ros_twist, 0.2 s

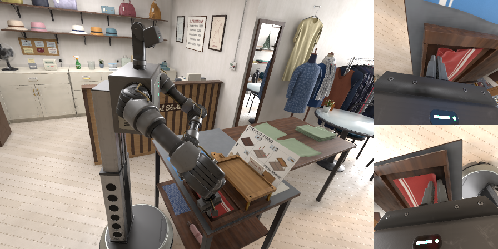R 448 -302 38, 23 12 -97, -87 -41 -26, 9. L 362 -120 42, 36 -18 -92, 87 41 26, 2. Base. Camera 242 -942 854, 6 89 -45, 100 -2 8

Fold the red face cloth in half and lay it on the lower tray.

right_twist: {linear: {x: 0.000, y: 0.000, z: 0.000}, angular: {x: 0.00, y: 0.00, z: 0.00}}
right_gripper: {position: 0.021}
left_twist: {linear: {x: 0.000, y: 0.000, z: 0.000}, angular: {x: 0.00, y: 0.00, z: 0.00}}
left_gripper: {position: 0.019}
cmd_vel: {linear: {x: 0.000, y: 0.000}, angular: {z: 0.00}}
